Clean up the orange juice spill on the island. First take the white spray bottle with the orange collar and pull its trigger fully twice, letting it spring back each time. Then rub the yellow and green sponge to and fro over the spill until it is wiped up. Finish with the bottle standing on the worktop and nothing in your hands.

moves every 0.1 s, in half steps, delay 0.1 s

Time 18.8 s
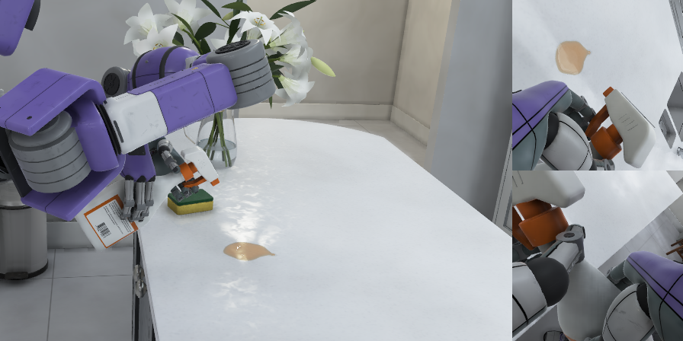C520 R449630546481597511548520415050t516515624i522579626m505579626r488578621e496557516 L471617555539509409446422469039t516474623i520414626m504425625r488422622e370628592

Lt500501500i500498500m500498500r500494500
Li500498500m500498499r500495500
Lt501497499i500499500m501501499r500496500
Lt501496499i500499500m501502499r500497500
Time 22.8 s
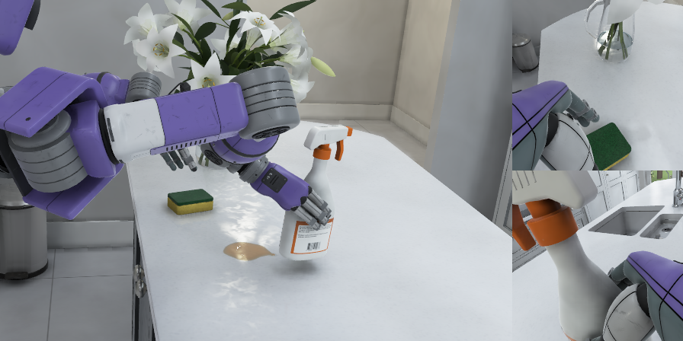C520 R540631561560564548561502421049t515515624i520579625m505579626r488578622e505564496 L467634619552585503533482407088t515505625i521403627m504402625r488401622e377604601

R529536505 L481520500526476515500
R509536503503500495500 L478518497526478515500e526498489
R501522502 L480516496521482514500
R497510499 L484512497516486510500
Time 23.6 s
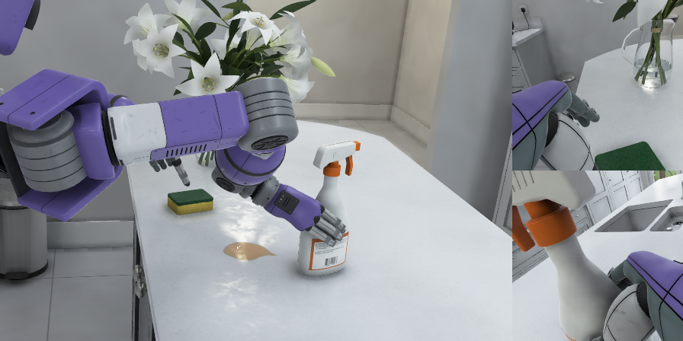C520 R544639562563560549561501421049t514515624i520579625m505579625r488578622e506569500 L461639620538587532552509415088t515505625i521403627m504402625r488401622e383605598

Rt506542487i500476495m500486496r500494499
R498500501t503522496i500488498m500493498r500497500 L503506501
Rt499500500i499500500m501500500r501500500 L506520506
Rt499499500i500501500m500501500r500501500 L514534512
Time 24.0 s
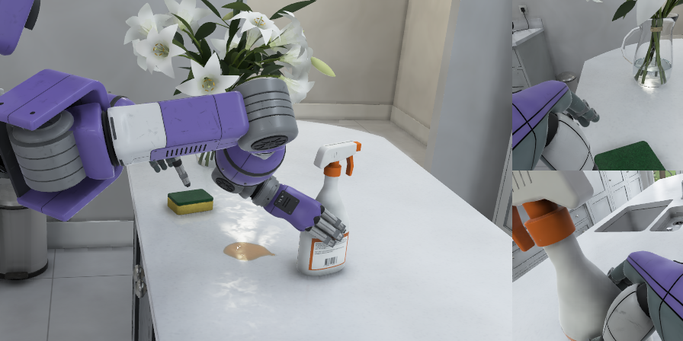C520 R544639562563560549561501421051t515514624i520580625m504580626r488579622e506569500 L462641621538587532552508415088t515505625i521403627m504402625r488401622e384606597

R497498499t500499500i500501500m500501500r500502500 L521546518
Rt500499500i500502500m500502500r500502500 L523554520t500495500i500498499m500506500r500505500
R499500498t500498500i500502500m500503500r500503500 L523556520t500489500i500504499m500511500r500511500e518514484
Rt500491499i500508500m500508500r500508500 L521550518t500489499m500512500r500512500
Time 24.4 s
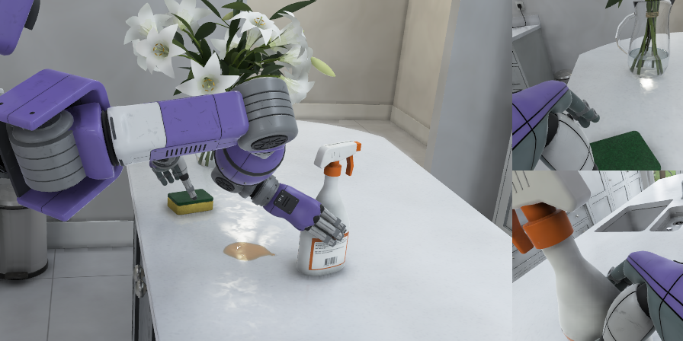C520 R544639562563560549561501421056t514511624i520583625m505582626r488581622e506569500 L467652625538587531552508415079t515500625i521405627m504407625r488406622e387609594

Rt501489500i501513500m500512500r500513500 L516538516t500490500i500504498m500512500r500512500
Rt501486500i501516500m500515500r500515500 L509526510t500490500i500506499m500505500r500505500
Rr500511499 Lt500495500i500509499m500505500r500505500
Ri500504500m500505500 Li500511500m500504500r500504500
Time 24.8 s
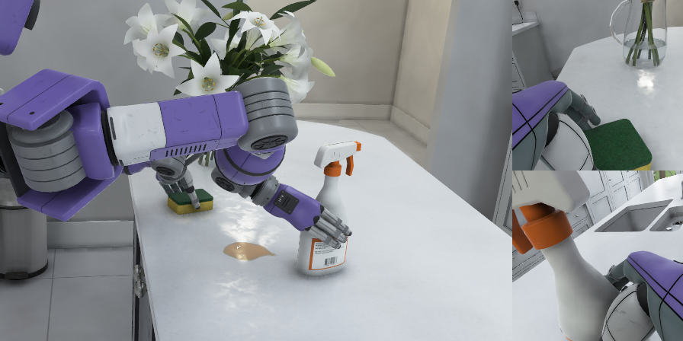C520 R544639561563560549561501421088t515496624i521600626m504598626r488597622e506569500 L469657627538587532552508415059t516490624i521413625m504417625r488416622e390611592

Ri500498500m500500499 Lt499496500i500505500
R494494496 Lt499499500i500501500m499500500r500504500
R483482487 Lt500484498i500508499m500504499r500505500
R466466473 Lt502470494i500516498m500509498
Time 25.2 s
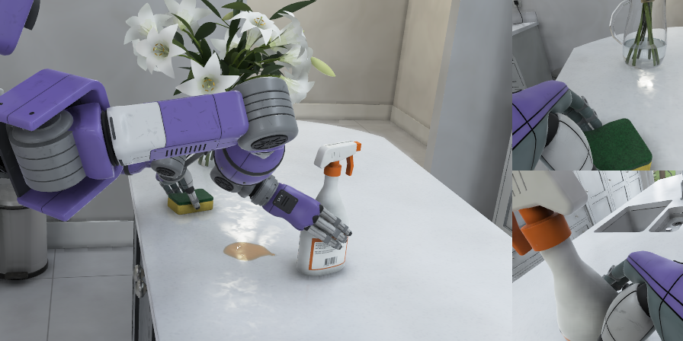C520 R542637560563560549561501421088t515495624i521598626m504598625r488599621e506568499 L469657627538587532552509415054t515488624i521419625m504419625r488420622e389611592

R450452462e505478456 Lt502466492i500519497m500511498r500505500
R454444450 Lt501477495i500514498m500510499r500508500
R474438439 Lt499490498i500508499r500510500
R506444435 Lt499496500i500505500m500506500r500510500
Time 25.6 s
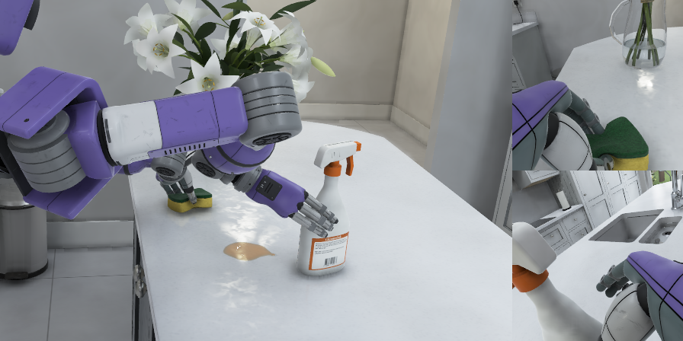C520 R534626550563560549561501421088t515495624i521598626m504598625r488599621e507563487 L469657627538587532551509415028t517471622i521429624m504427624r487425622e389611592

R538454437 Lt498498500i500504500r500508499
R551466445 Lt498498500i500503500r500503499
R543476458 Lt498498500i500502500m500503500r500503499
R528484476 Lt499497500r500502499
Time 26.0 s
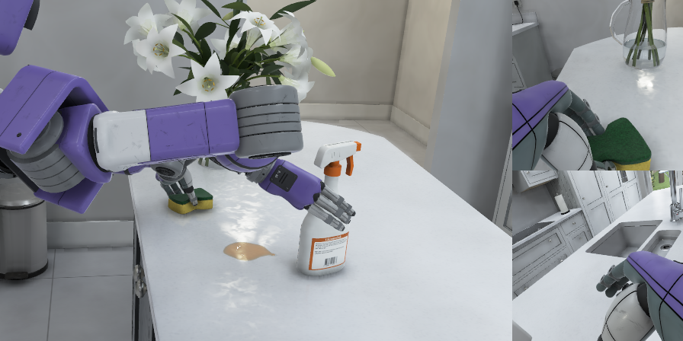C520 R542618539563561549561501421088t515495624i521598626m504598625r488599621e506564468 L469657627538587532552509415035t516478624i521428625m504429625r487428622e389611592

Lt499497500i500502500m500502500r500501499
Li500502500
R500500500 Lt499496499i500502500r501501500
L502502499i500502500r501500500
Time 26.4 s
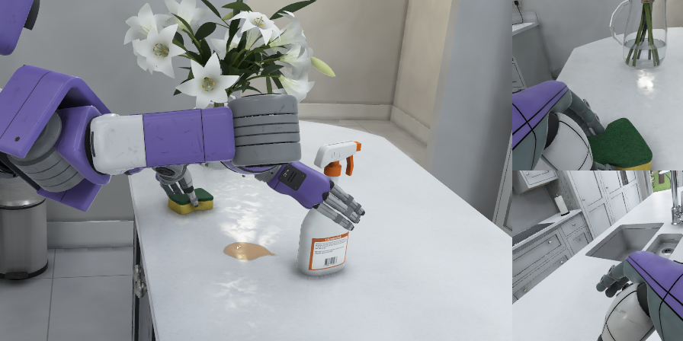C520 R544617537563560549561501421088t515495624i521598626m504598625r488599621e506565466 L469657627538587532552509415039t516482625i521427626m504428625r487427622e389611592

L506496494500504500500t499496499i500502499m500502500
L515488487500510500500t499497500i500500499m500499500r500499500
L524476475500518500500t499499500i500498500m500497500r500498500
L533468466500528500500t499499500i500497500m500496500
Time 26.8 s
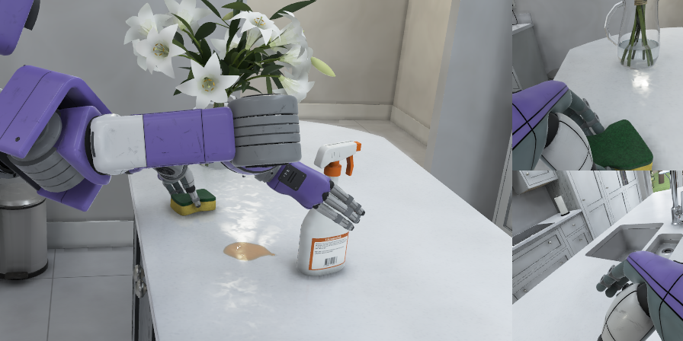C520 R544617537563560549561501421088t515495624i521598626m504598625r488599621e506565466 L472655624540587529546509411045t516485625i521425625m504425626r488424622e390610592

L539472458500534500500
L543486452500536500500t499496499m501499499e503488503
L545498452500538500500t499495499m501501499e504490501
Re501508496 L547502451500538500500t499494499e506494498
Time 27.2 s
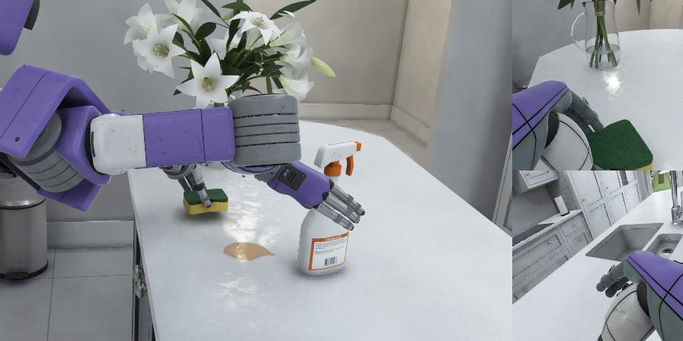C520 R544617537563560549561501421088t515495624i521598626m504598625r488599621e506565466 L481651614546587518522509403049t515486625i521422625m504422625r488422622e390608593

L545504452500538500500t500493499i500503500r500506500
L543504452498538501500t500488498i500506499m500503499
L546504453498538501500t501482497i500509498m500505499
L546504453499538498500t500482497i500509498
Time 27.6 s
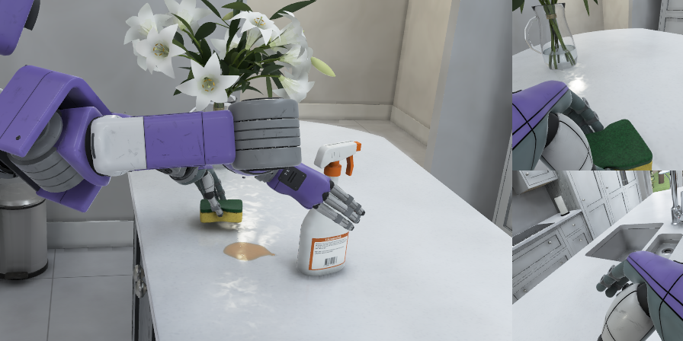C520 R544617537563560549561501421088t515495624i521598626m504598625r488599621e506566466 L491652604548587505494509401042t516482624i521425625m504424624r487425622e392608592

L545506452499536498500t500486498i500506499m500504500r500504499e512494492
L543504452500536500500t499492499i500504500r500505499
L546502453500538500500t499496499i500502500r500506499
L543504457500536500500t499497500i500502500
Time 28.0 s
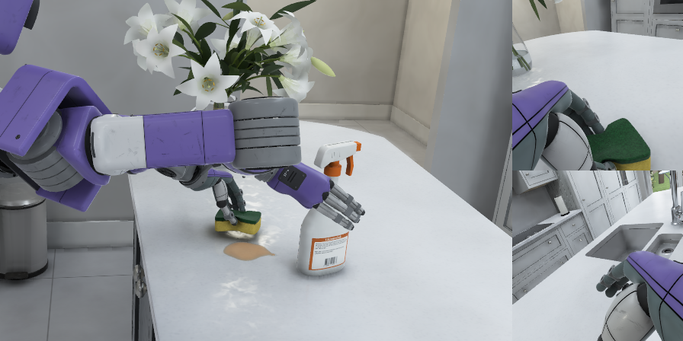C520 R544617537563560549561501421088t515495624i521598626m504598625r488599621e506566466 L500653593548587492468509406037t516478624i521427625m504426625r487427622e395607590

L536504463499530498500t499497500
L527502472499522498500t499497500i500501500m500501500
L516500484500512500500t499496499
Lt499496499i500501500
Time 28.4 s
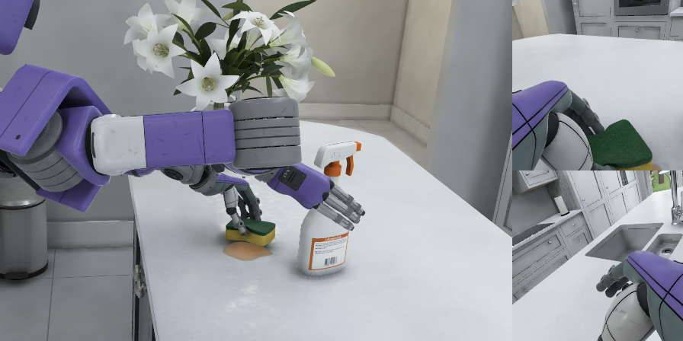C520 R544617537563560549561501421088t515495624i521598626m504598625r488599621e506566466 L506653587546587484452509413042t516483625i521426625m504426625r487428622e398607587

L501500497i500501500
Lt499495500
Lt499495500i500501500
L500506500
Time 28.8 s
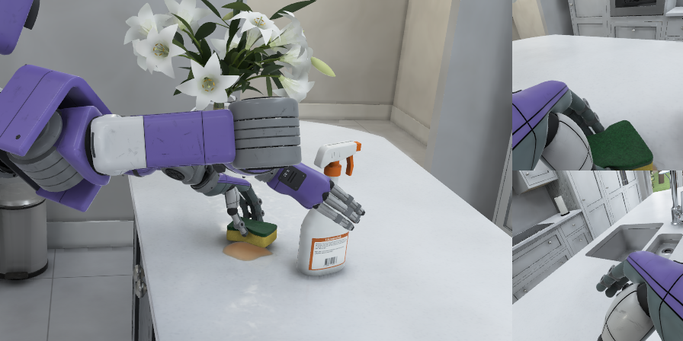C520 R544617537563560549561501421088t515495624i521598626m504598625r488599621e506566466 L506653586546587484452509413044t516485625i521426625m504426625r487428622e398607587

L500514500i500501500
L500520500e501504497
L500522500
L490516482
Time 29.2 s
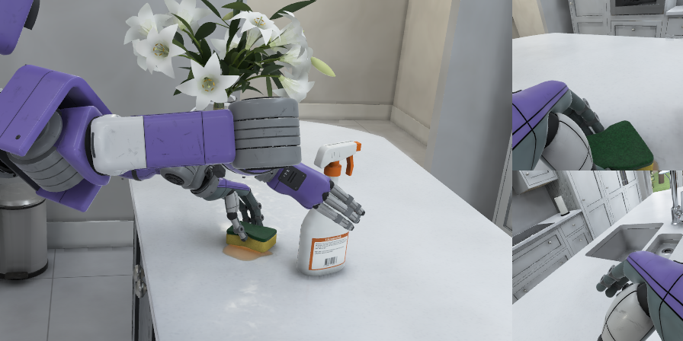C520 R544617537563560549561501421088t515495624i521598626m504598625r488599621e506566466 L506657586546587484452509413045t516486625i521425625m504426625r487428622e398608586

L470510447
L455506420m500501500r501501500e480518509
L452504411e483516506
L469506437
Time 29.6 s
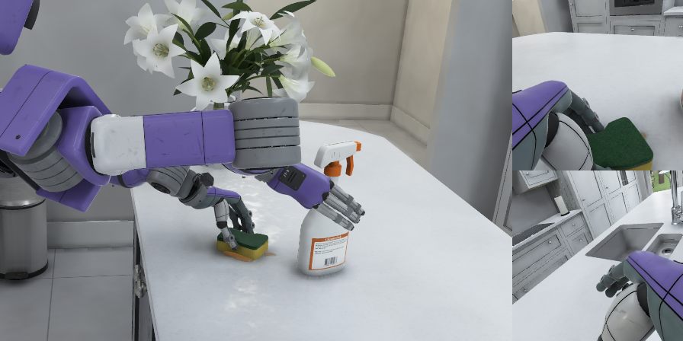C520 R544617537563560549561501421088t515495624i521598626m504598625r488599621e506566466 L499657573547587484452510413045t516485625i521425626m504425625r488426622e395611588

L505506490r500501499
L536504532
L550502551
L552502557r499500500e529482484
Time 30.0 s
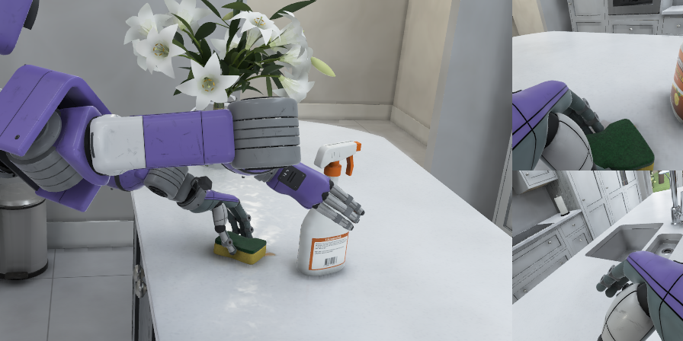C520 R543617537563560549561501421088t515495624i521598626m504598625r488599621e506566466 L504658576546587484452509413046t516486625i521425625m504426625r488426621e398611585

L547502554e530482482
L530502528500500500500e520490483
L508502485r501500500e507502489
L489504449e499510496
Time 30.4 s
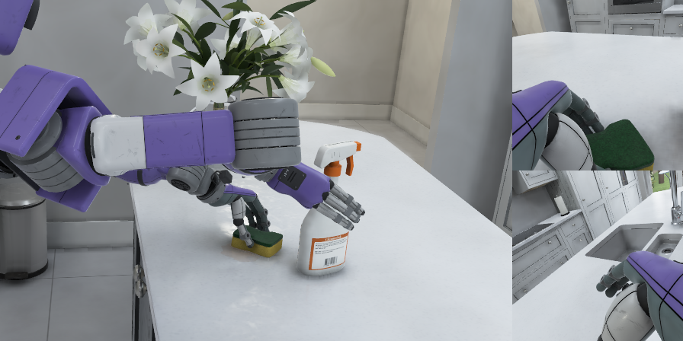C520 R544617537563560549561501421088t515495624i521598626m504598625r488599621e506566466 L510657581546587483452509413045t516485625i521425625m504425625r487425622e402608583

L483504428r501500500e499514496
L479504425e499514492
L480504427e501514489
L493504460r500501500
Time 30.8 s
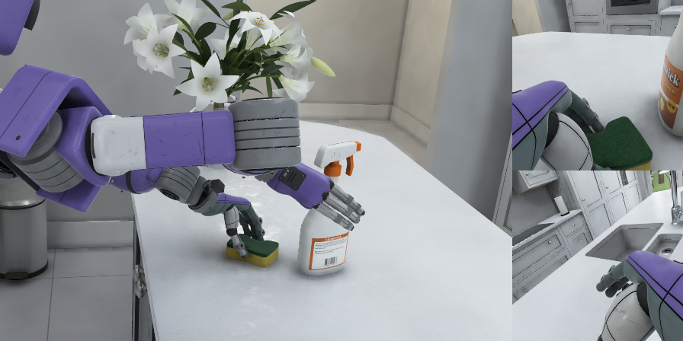C520 R544617537563560549561501421088t515495624i521598626m504598625r488599621e506566466 L506657567546587484452509413045t516485625i521424626m504425625r488423622e402611581

L513504508
L530504547
L539502567
L537502568e516484491
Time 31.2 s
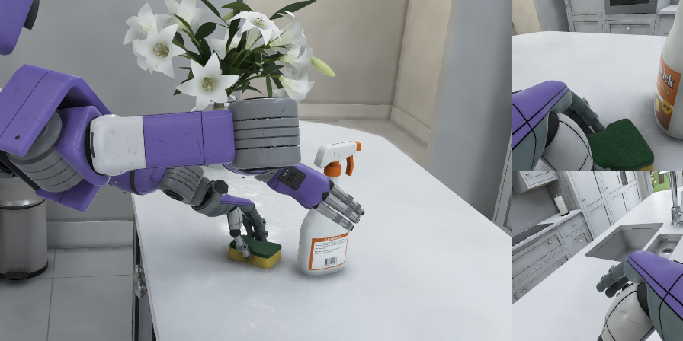C520 R543617537563560549561501421088t515495624i521598626m504598625r488599621e506566466 L511658573546587483452509413046t516485625i521425626m504425625r488423622e404610580

L530502560e516484491
L520502542e511490490
L509502520
hold
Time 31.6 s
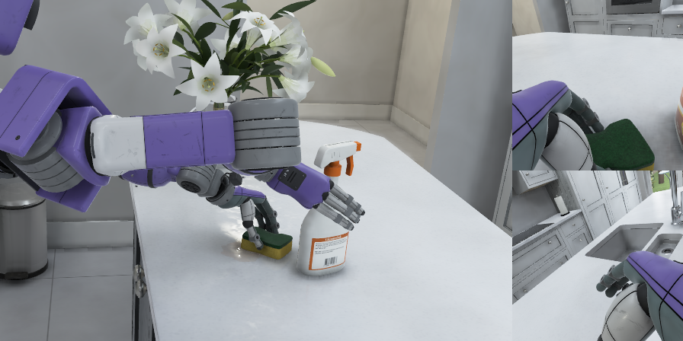C520 R544617537563560549561501421088t515495624i521598626m504598625r488599621e506566466 L515657581546587483452509413046t516485625i521425626m504425625r488423622e407607578

hold
hold
L485504486
L471504470
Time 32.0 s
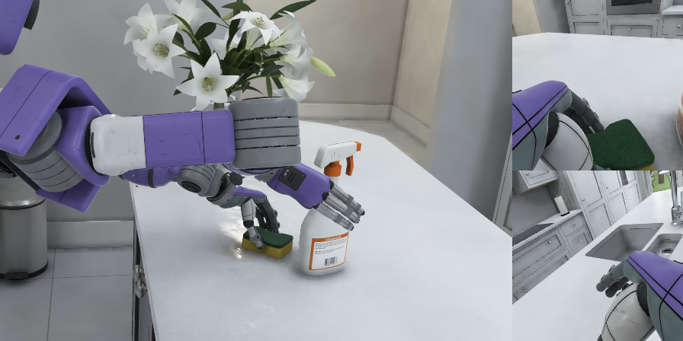C520 R544617537563560549561501421088t515495624i521598626m504598625r488599621e506566466 L514657580546587483452509413046t516485625i521425626m504425625r488423622e406608579

L455504452r500501500
L447504442r500501500e470514525
L447504440e473512521
L455504452r500501500e478510516
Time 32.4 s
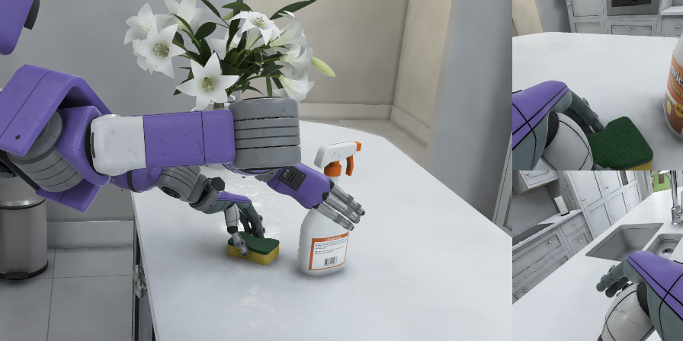C520 R544617537563560549561501421088t515495624i521598626m504598625r488599621e506566466 L504657570546587484452510413045t516485625i521424626m504424625r488422622e400611584

L479504492e485504511
L501504535e490496509
L515504565e495490510
L519504576e497488509
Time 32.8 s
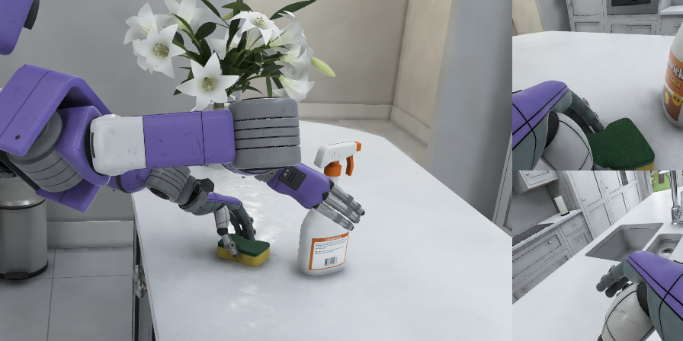C520 R543617537563560549561501421088t515495624i521598626m504598625r488599621e506566466 L503658573546587483452509413046t516485625i521425626m504425625r488423622e398610586

L519502576e500488506
L514502563e501490504
L497502518
L478504471
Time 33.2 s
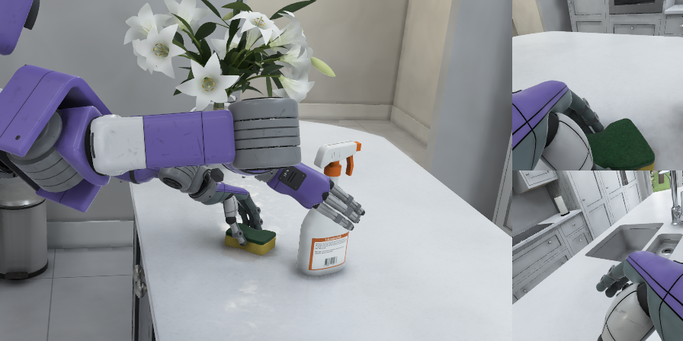C520 R544617537563560549561501421088t515495624i521598626m504598625r488599621e506566466 L505657584546587483452509413046t516485625i521425626m504425625r488422622e398608587

L464504440
L460504431e485514505
L467504437e490510501
L475504449e496510499
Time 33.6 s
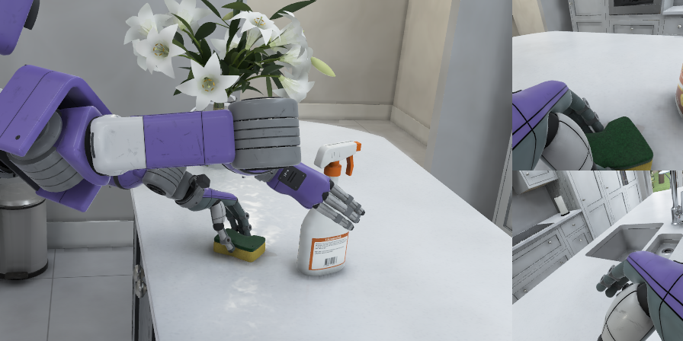C520 R544617537563560549561501421088t515495624i521598626m504598625r488599621e506566466 L498657572546587484452509413045t516485625i521424626m504424625r488422622e395611588

L486504469e497508499
L494504487e498504501
Lr500501499e498500501
hold
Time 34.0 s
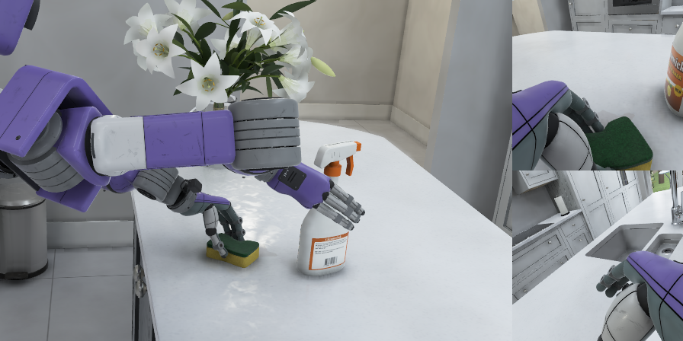C520 R544617537563560549561501421088t515495624i521598626m504598625r488599621e506566466 L496657568546587484452509413045t516484625i521424626m504424625r488422622e394612588

L498502501
L493496511500494500500r500500501
L485486526500486500500r500500501
L477474545500476500500
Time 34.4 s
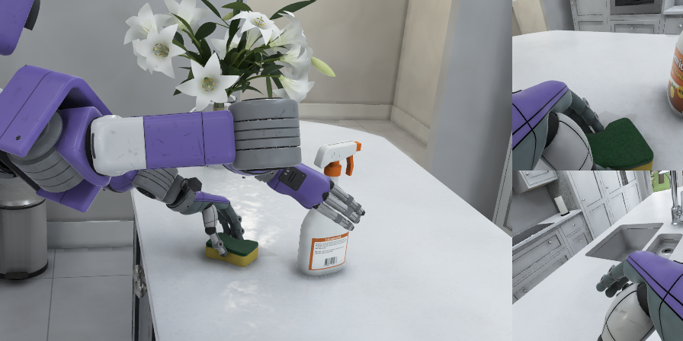C520 R544617537563560549561501421088t515495624i521598626m504598625r488599621e506566466 L495656571547587486456509411045t516485625i521424626m504424625r488421622e394612589

L471466560500468500500r500501499
L468474569500462500500e486486515
L467484572500462500500e487490513
L465494573500462500500e487496511
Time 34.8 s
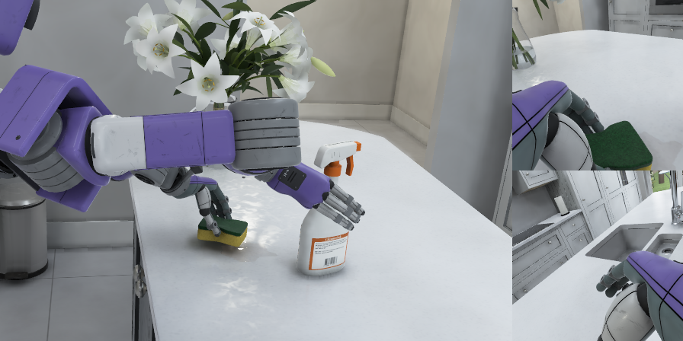C520 R544617537563560549561501421088t515495624i521598626m504598625r488599621e506566466 L489651585549587498480509402045t515485625i521425626m504424625r487421622e390610592

L466500570500462500500e490502508
L466500570500462500500e493500504
L467498572501462502500
L469500571501462502500
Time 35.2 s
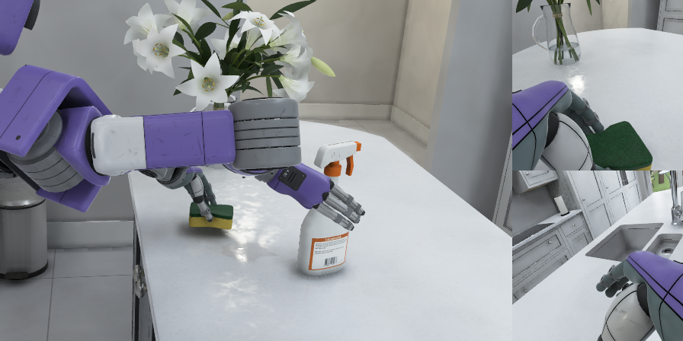C520 R544617537563560549561501421088t515495624i521598626m504598625r488599621e506566466 L481650601548587511507509401045t515485625i521425626m504424625r487421621e388610593

L467502574500460500500
L467500572500462500500
L468500569500464500500e503494501
L471512564500466500500e506496498
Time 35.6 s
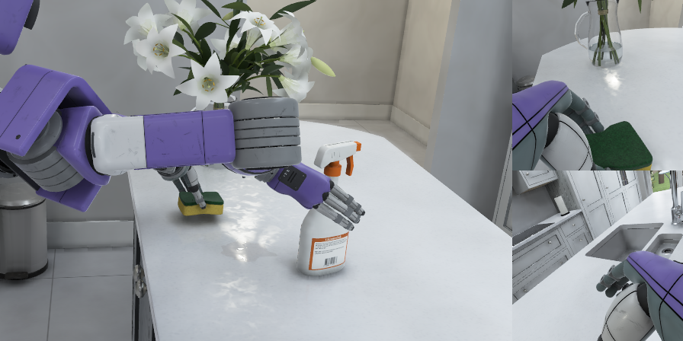C520 R544617537563560549561501421088t515495624i521598626m504598625r488599621e506566466 L474651616543587523534508406045t515485625i521425626m504424625r487421621e388610593

L475522559502468499500e508504493
L481532544503476501500
L488530527501484502500
L494520513500492500500
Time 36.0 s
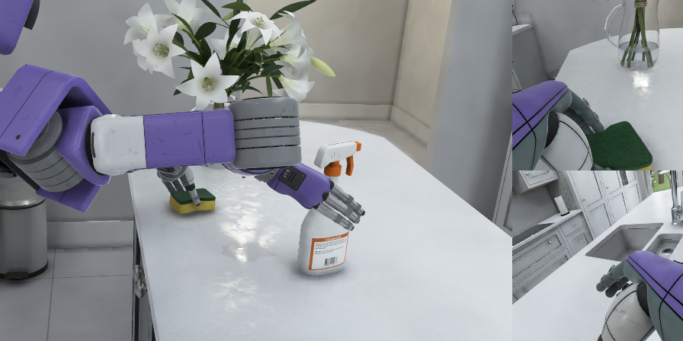C520 R544617537563560549561501421088t515495624i521598626m504598625r488599621e506566466 L470656626538587531551509414045t515485625i521425626m504424625r487421621e390611592

hold
hold
hold
Lt500497500i500501500m500501500r500499500
